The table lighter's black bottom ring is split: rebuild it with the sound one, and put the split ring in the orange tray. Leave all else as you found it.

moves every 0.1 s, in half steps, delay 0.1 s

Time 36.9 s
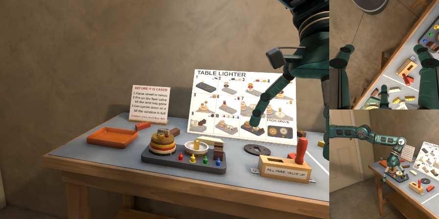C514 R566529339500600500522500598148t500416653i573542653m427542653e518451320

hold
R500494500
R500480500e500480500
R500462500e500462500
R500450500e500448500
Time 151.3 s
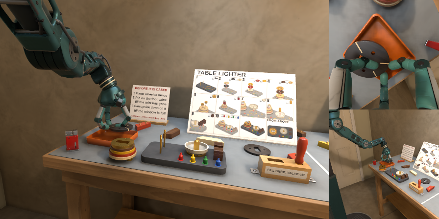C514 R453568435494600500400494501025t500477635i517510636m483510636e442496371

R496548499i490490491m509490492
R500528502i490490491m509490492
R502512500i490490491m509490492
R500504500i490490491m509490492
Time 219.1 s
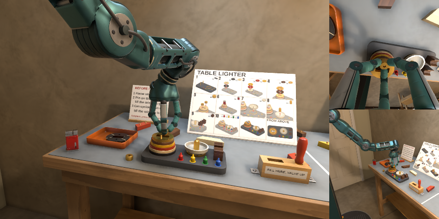C514 R506555410504600495570493429017t500484652i515509651m486508652e475492349

R502498500502622498500
R502498500500622498500
R502496500500614498500
R502496500502574500500
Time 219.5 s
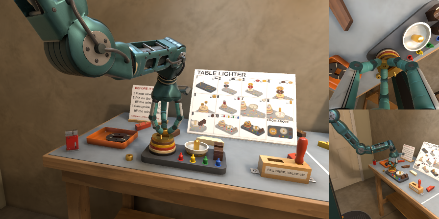C514 R506555410499600493493493401017t500484652i515509651m486508652e467499343

hold
Rt500509496i490494495m511493494
R500496500500500498500t500507497i492495496m509494495
Rt500508496i491494495m511493494
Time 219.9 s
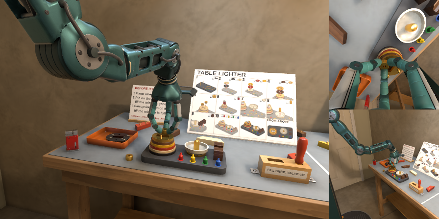C514 R506555411498600494480494402017t500484652i515509651m485509652e466499342

Rt500509496i489493494m513492493
Rt500507497i491495496m510494495
R502496500500498500500t500502499i497498499m503498499
R502496500500496500500t500499500i501500500m499500500
R500496500500494500500t500498500i501501500m499501500
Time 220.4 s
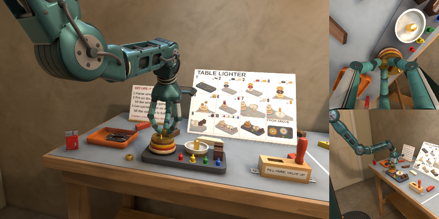C514 R506554411499600494480494402018t500484652i515509652m484509653e466499342

R500498500498484500500t500498500i502501500m499501499
R498500498498448500500t500497500i502501500m499501499
R498500498498408502500
R500498498500386502500t500498500m499501500
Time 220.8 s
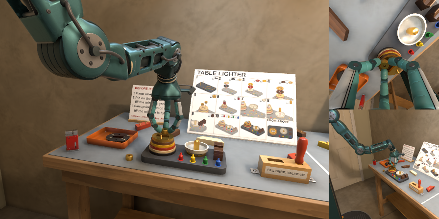C514 R506554410501600494505494400023t500481652i517510652m482510652e469498344

R500496500500382500500t500498500i501501500
R500498500500382500500t500498500m499501500
R498498500500382500500i501501500
R500498500500382502500
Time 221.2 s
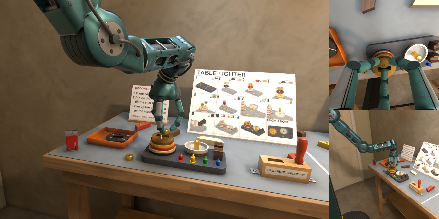C514 R506553410506600496577493437027t500478652i519511652m481511652e476490351

R498500500500382502500
R500498500500382500500
R498498500500382500500
R500498500500382498500
